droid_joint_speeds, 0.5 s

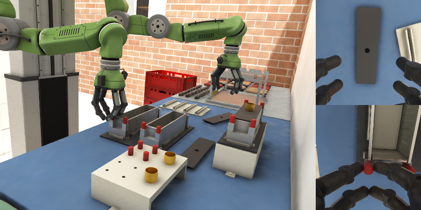R joints -25 -57 77 81 45 -127 64, 316 -89 75, 0 0 -100, 99 10 0, 11, tips 18 -13 146, 18 14 146, -18 8 144, -18 -7 144. L joints 20 11 67 23 44 -125 7, 562 376 141, 0 0 -100, -96 28 0, 71, tips 19 44 146, 18 -44 147, -18 -43 147, -18 44 146. Torso joints 813. Base. Camera 792 -649 325, -46 85 -27, 87 49 8

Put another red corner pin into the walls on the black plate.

[0.07, 0.01, 0.13, 0.04, 0.22, -0.32, -0.14, 0.78, 0.000, -0.017, 0.000, 0.000, 0.016, 0.000, 0.000, 0.024, 0.005, 0.000, -0.026, 0.005, 0.00, 0.00, 0.01, -0.02, -0.01, 0.01, -0.01, 0.43, 0.000, 0.000, 0.000, 0.000, 0.000, 0.000, 0.000, 0.000, 0.000, 0.000, 0.000, 0.000, 0.000, 0.000, 0.000, 0.000]
